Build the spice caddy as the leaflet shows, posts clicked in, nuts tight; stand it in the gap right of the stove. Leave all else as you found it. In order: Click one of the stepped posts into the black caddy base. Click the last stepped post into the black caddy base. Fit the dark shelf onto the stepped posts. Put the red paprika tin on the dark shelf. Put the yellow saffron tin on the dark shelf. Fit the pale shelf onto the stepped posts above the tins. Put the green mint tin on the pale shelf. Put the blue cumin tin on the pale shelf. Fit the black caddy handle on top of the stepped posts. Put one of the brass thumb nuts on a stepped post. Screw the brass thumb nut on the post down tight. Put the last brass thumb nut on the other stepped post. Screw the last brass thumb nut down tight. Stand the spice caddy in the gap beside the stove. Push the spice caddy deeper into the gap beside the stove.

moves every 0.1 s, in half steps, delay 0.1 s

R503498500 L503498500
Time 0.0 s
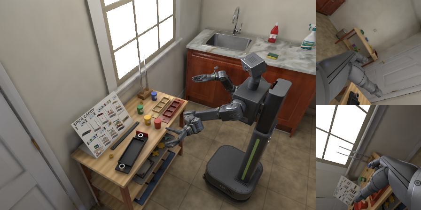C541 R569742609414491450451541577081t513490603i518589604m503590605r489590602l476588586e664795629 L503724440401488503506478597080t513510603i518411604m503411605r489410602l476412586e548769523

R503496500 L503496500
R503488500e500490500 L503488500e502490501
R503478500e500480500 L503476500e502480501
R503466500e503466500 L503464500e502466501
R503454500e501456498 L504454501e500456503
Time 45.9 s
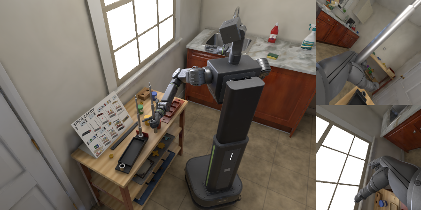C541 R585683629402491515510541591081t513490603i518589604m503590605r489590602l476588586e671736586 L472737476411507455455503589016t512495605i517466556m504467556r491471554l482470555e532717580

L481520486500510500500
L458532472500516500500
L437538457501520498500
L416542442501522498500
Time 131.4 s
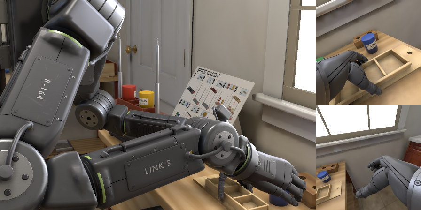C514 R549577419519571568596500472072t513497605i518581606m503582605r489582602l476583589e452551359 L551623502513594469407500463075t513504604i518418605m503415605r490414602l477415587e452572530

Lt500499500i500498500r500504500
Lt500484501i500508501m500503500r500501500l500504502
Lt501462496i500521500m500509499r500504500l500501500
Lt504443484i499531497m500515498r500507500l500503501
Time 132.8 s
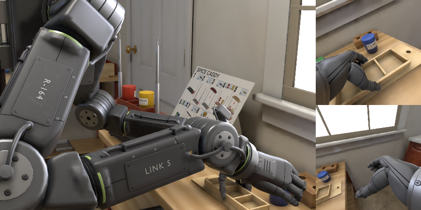C514 R549577419519571568596500472072t513497605i518581606m503582605r489582602l476583589e452551359 L551623502513594469407500463066t515499605i517421605m503421605r489422602l477421590e452572530

L482426512498502500500t497458492i500523499
L474424520500504500500l501501500e484494542
L470422526t497459492l501502501
L466412536500506500500t497459493i500522500
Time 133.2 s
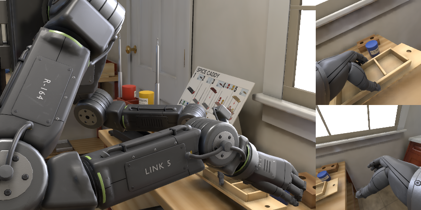C514 R549577419519571568596500472072t513497605i518581606m503582605r489582602l476583589e452551359 L549612503512594468407500464066t514500604i517421605m503421605r490422602l477421590e450572534

L462400544498506500500
L460388552500508500500t498461494i500521500m501511500l500502501
L462380556500508500500t498460493m501511499
L466376560500508500500t499458492i500522499m501512499e498460576
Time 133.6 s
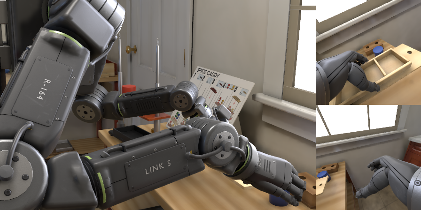C514 R549577419519571568596500472072t513497605i518581606m503582605r489582602l476583589e452551359 L543597510512594468406500466066t512500604i518421606m503421605r490422602l477420590e446570543

L470376560500508500500e506438596
L474376562500508500500e511412614
L478376564500508500500e513392620
L480376566e509378616
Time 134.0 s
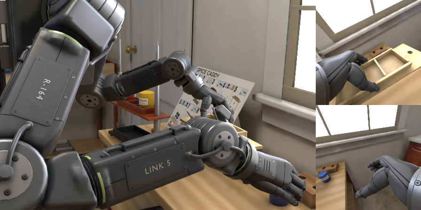C514 R549577419519571568596500472072t513497605i518581606m503582605r489582602l476583589e452551359 L538577519511594467404501470066t512500604i518421605m504421605r490421602l477420590e446561557

L484376566500506502500t500460493i500521499l500502501e505370606
L488374568e502364592
L490374568500504502500e494360580
L494374570498504500500t500462494i499520500m500511499e488366564
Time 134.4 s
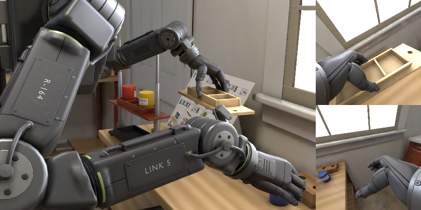C514 R549577419519571568596500472072t513497605i518581606m503582605r489582602l476583589e452551359 L536557530509594467403500474066t512500604i518421605m504421605r490421602l477419590e447541575

L496374570498504500500e482374552
L500374570t500463495i500519500m500510499e486382538
L500374570e484396528
L502376572i500520500e490398518
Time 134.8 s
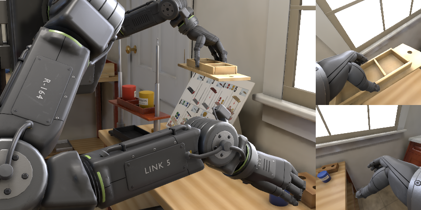C514 R549577419519571568596500472072t513497605i518581606m503582605r489582602l476583589e452551359 L535537541508594467403500476066t512500604i518421605m503421605r490421602l477419590e445520584

L502378574e490412512
Re504500500 L502384576e490414506
L500388576t501462494m500511499e492418502
L496406570500498498500e488426500
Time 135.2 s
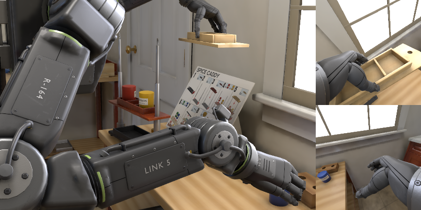C514 R549577419519571568596500472072t513497605i518581606m503582605r489582602l476583589e452551359 L536517554507594466403499476066t512500604i518421605m503421605r490421602l477419590e444504587

L492430560500496498500e486448500
L490456542
hold
L496490508t500463495l499502501
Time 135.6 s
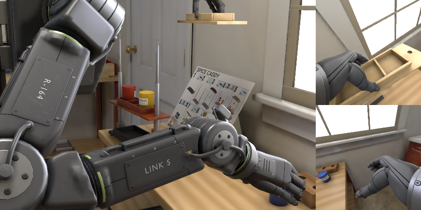C514 R549577419519571568596500472072t513497605i518581606m503582605r489582602l476583589e452551359 L535504564508594466403500475066t512500604i518421605m503421605r490422602l477419590e441494587

hold
hold
hold
hold
hold
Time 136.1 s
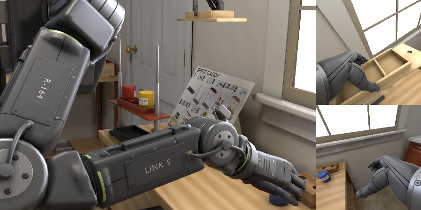C514 R549577419519571568596500472072t513497605i518581606m503582605r489582602l476583589e452551359 L535503565509594466403500475066t512500604i518421605m503421605r490422602l476419590e441494587

hold
L496498496
hold
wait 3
B499505506
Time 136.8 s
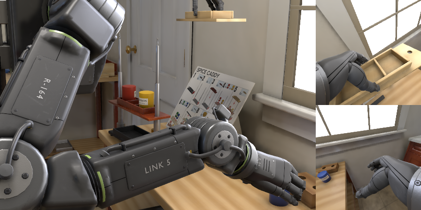C514 R549577419519571568596500472072t513497605i518581606m503582605r489582602l476583589e452551359 L535504565509594467403500475066t512500604i518421605m503421605r490422602l476419590e441494587

B498516518
B495531533
B493543546
B491550554
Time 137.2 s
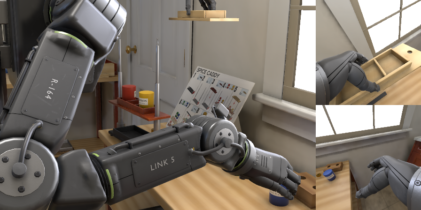C514 R548578429516570569597501477072t513497605i518581606m503582605r489582602l476583589e453551366 L527503574510594468405500470066t512500604i518421605m503421605r490422602l476419590e430494593

B491552555
B491548551
B493539542
B495526529
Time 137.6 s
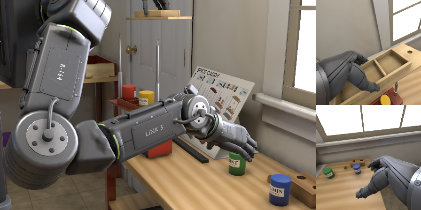C514 R536576469505571570600500493072t513497605i518581606m503582605r489582602l476583589e455551388 L491504609516594469411500455066t512500604i518421605m503421605r490422602l476419590e395494609

Lt501463495m501510500r500506501l501501500 B498511513
hold
hold
Li499520500r500505500l500502501
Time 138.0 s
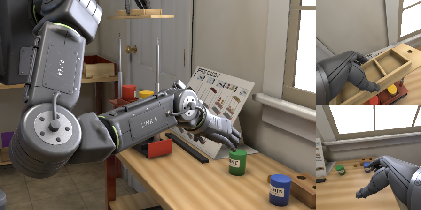C514 R532577480501571571600500499072t513497605i518581606m503582605r489582602l476583589e455551395 L479503617517594470413500450066t513500604i518421605m503421605r490422603l477420590e384494613

Lt500462494i499521500m501511499r500504500l499502501
hold
hold
hold
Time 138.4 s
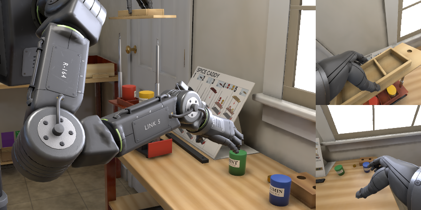C514 R532577479501571571600500499072t513497605i518581606m503582605r489582602l476583589e455551395 L480504616517594470413500450066t513500604i517421605m503421606r489422603l477420590e384494613

hold
hold
hold
hold
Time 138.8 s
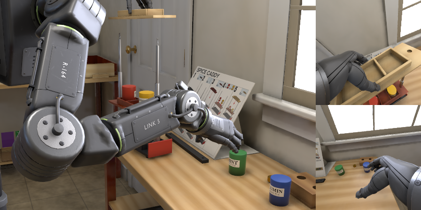C514 R533577479501571571600500499072t513497605i518581606m503582605r489582602l476583589e455551396 L480504616517594470413500450066t513500604i517421605m503421606r489422603l477420590e384494613

L492502502
L490508506500498500500
L488514506t499462494r501505500l500501500
L488518504
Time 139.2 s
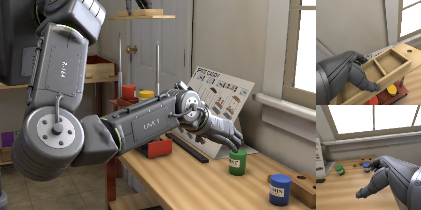C514 R532577479501571571600500499072t513497605i518581606m503582605r489582602l476583589e455551396 L480504617517594470414500450066t513500604i517421605m503421606r489422603l477420590e383494613

L490520500
L492524498
L494526496t498461494i500521500r500505500l500502501
L494528496
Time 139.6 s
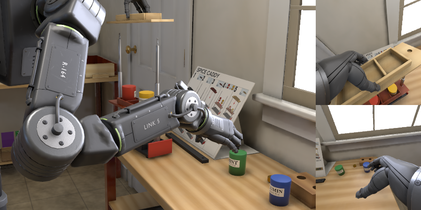C514 R532577479501571571600500499072t513497605i518581606m503582605r489582602l476583589e455551396 L478508617518594470414500449066t513500604i517421605m504421605r490422602l477420590e381496613

L496528496
L496528496l500501500
L498518498
Lt500460493i500522499
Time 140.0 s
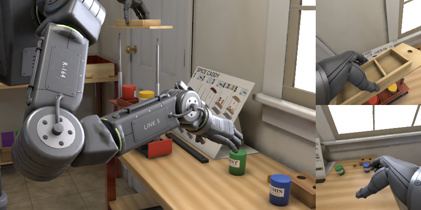C514 R532577479501571571600500499072t513497605i518581606m503582605r489582602l476583589e455551396 L478513617517594470414500449066t512500604i517421605m504421605r489421602l477420590e379498613

hold
Ll499502501
hold
Lt500461494i500521500
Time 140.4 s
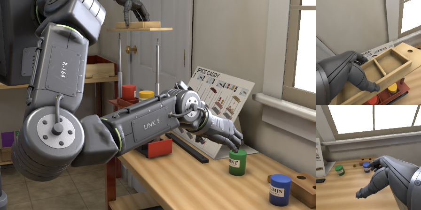C514 R532577479501571571600500499072t513497605i518581606m503582605r489582602l476583589e455551396 L478514617517594470414500449066t512500604i518421605m504421605r489422602l477420590e379498613

L498504496504502502500t500462494l499501500
L498514496510502504500
L498526496512502504500
L498534496
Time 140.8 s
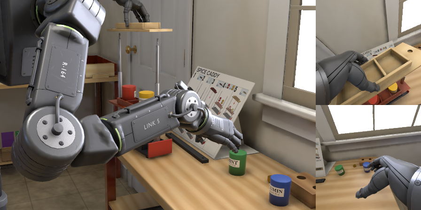C514 R532577479501571571600500499072t513497605i518581606m503582605r489582602l476583589e455551396 L478515617516595472414500450066t512500604i518421605m504421605r489422602l477420590e379498613

L498536498
L498534498
L498528498
hold
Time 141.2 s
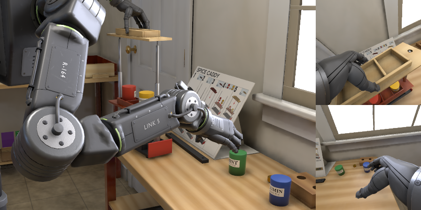C514 R532577479501571571600500499072t513497605i518581606m503582605r489582602l476583589e455551396 L478522617515596475413501450066t513500604i518421605m504421605r489422602l477420590e378501613

hold
hold
hold
L498500498
L498504500500500502500
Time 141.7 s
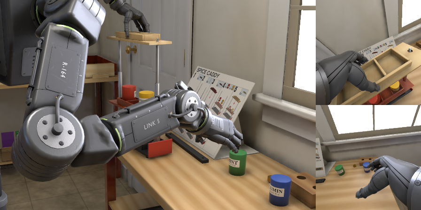C514 R532577479501571571600500499072t513497605i518581606m503582605r489582602l476583589e455551396 L478524617515596475413501450066t513500604i518421605m504421605r489422602l477420590e378501613

L498506500
L498506498502498502500
L498504498
L498502498500502500500
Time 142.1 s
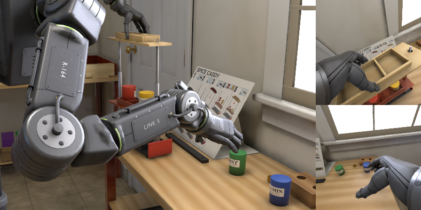C514 R532577479501571571600500499072t513497605i518581606m503582605r489582602l476583589e455551396 L478525617514596475413500450066t513500604i518421605m504421605r489422602l477420590e378501613

L498502498500504500500
L500500498500506500500
L500500496500502500500
L500502496500498500500
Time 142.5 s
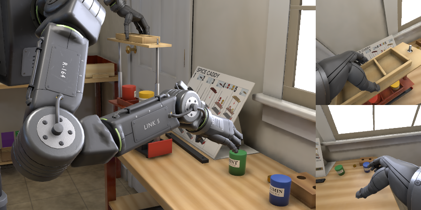C514 R532577479501571571600500499072t513497605i518581606m503582605r489582602l476583589e455551396 L478526617514596475413500451066t513500604i518421605m504421605r489422602l477420590e378502613

L498502496500496500500t500461493i500522499m500511499r501506500
L496502498500494500500
L496502500500498500500
L496504502500502500500
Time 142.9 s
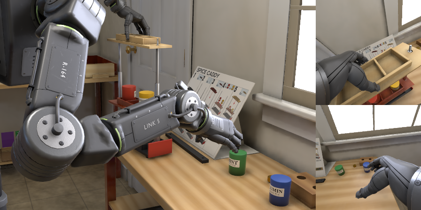C514 R532577479501571571600500499072t513497605i518581606m503582605r489582602l476583589e455551396 L478526617514596475414500450066t513500604i518421605m503421605r490422602l477420590e378502613

L496504500500504500500t500462494
L498504498t500463495i499521500
L498504498
L498504496
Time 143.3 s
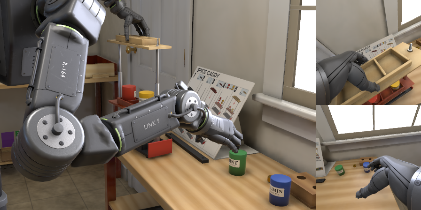C514 R532577479501571571600500499072t513497605i518581606m503582605r489582602l476583589e455551396 L478527617514596475413500451066t513500604i518421605m503421605r490422602l477420590e377502613

hold
Lt500461494
hold
Li500522499
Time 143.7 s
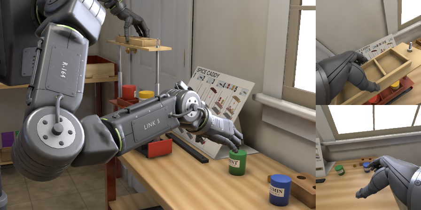C514 R533577479501571571600500499072t513497605i518581606m503582605r489582602l476583589e455551396 L478528617514596475413500451066t513500604i517421605m503421605r490422602l476420590e377503613

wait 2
L498514498500500498500
L498534498
L498560498t499462495i500521500e488516498
L498578498e492518498
L498592498t499463495e492522498
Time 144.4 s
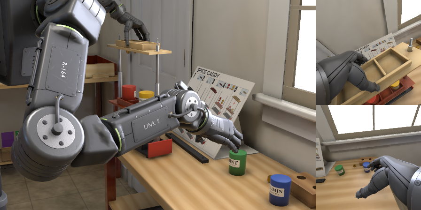C514 R532577479501571571600500499072t513497605i518581606m503582605r489582602l476583589e455551396 L478533617515596475413501451066t513500604i517421605m503421605r490422602l476420590e376504613

L496598498t500462494
L496590498t500460493i500522499
L496578498
L498558498
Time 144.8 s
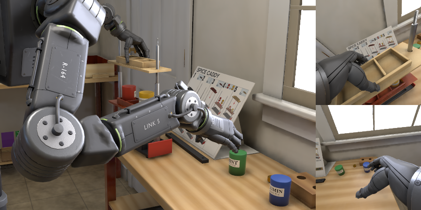C514 R533577479501571571600500499072t513497605i518581606m503582605r489582602l476583589e455551395 L478549617515596475413500451066t513500604i517421605m503421605r490422602l476420590e375508612

L498540498t499462494i500522500
L498522498
Lt499464495i500521500
hold
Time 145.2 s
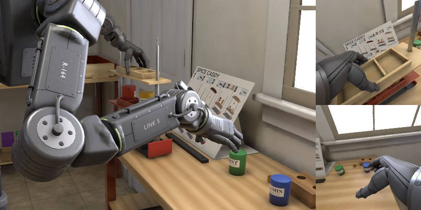C514 R532577479501571571600500499072t513497605i518581606m503582605r489582602l476583589e455551395 L478557617515596475413501451066t513500604i518421605m503421605r490422602l476420590e376511612

Lt499463495l501500500
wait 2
Lt499480500i500511501m500506500r500503500l499500500
Lt500501500i499500500m500501500r500501500
Li500499500m500499500r500499500
Lt500501500i500498500m500498500r500498500l500498499
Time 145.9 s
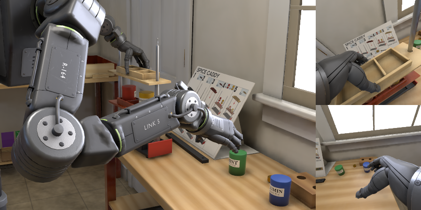C514 R533577479501571571600500499072t513497605i518581606m503582605r489582602l476583589e455551396 L478557617515596475413501451069t513502604i517420605m503421605r490421602l477420590e376511612

Lt500501500i500498500m500498500r500497500
Lt500501500i500498500m500497500r500497500l500497499
Lt500508499i500493499m500492500r500493500l500496498
Lm500492500r500493500l499494497
Lr500493500l499495497
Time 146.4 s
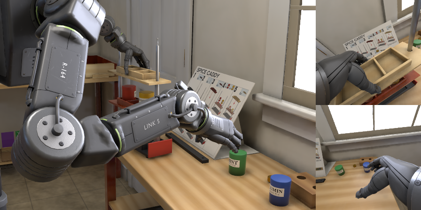C514 R532577479501571571600500499072t513497605i518581606m503582605r489582602l476583589e455551395 L478558617515596475413501451077t513505604i518415605m503416606r490417602l477417588e376511612

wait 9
L498498500
hold
hold
hold
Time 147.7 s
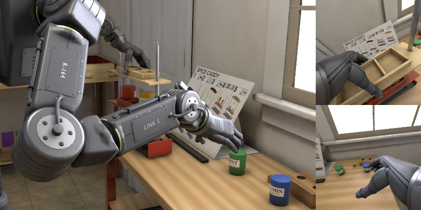C514 R532577479501571571600500499072t513497605i518581606m503582605r489582602l476583589e455551396 L478558617515596475413500451080t513511603i518411604m503410605r490409602l477414587e376511612

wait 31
R512508518 L496480502
R524516536500498500500 L494460506
R532522548 L492438512
R534524552498496500500 L488424514
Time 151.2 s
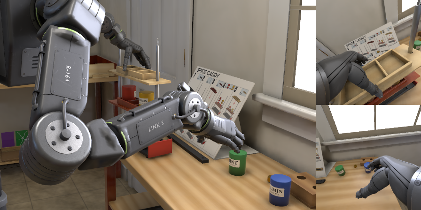C514 R535578483501571571600500499072t513497605i518581606m503582605r489582602l476583589e457553397 L477554618515596475413501451080t513511603i518411604m503410605r490409602l477414587e375510612

R538528560498494500500 L478414512498494496500
R544534572498492502500 L466412508498488494500
R552540588496490502500 L454426500496484490500
R558544600494488502500 L448444492496482490500
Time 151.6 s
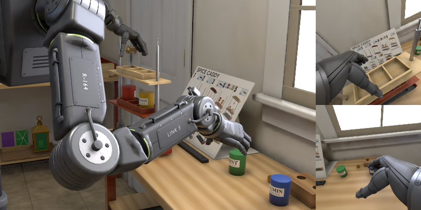C514 R541584494497571570600501503072t513497605i518581606m503582605r489582602l476583589e467560405 L473540620518595475415502447080t513511603i518411604m503410605r490409602l477414587e372507612

R557546608494486502500 L444466486496482490500
R555546612494484504500 L444482482498482490500
R551544614496482504500 L442496482498484490500
R549542616496480502500 L442504482496482488500
